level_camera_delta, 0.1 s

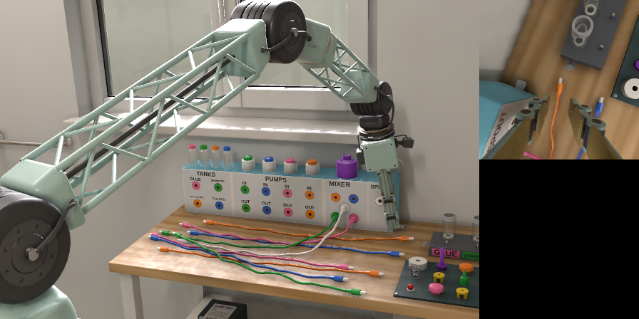R 372 683 1626, 18 98 7, -17 10 -98, 39. Camera 761, -2 29 96, 100 6 0

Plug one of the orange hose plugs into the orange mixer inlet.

R513526505492501500483
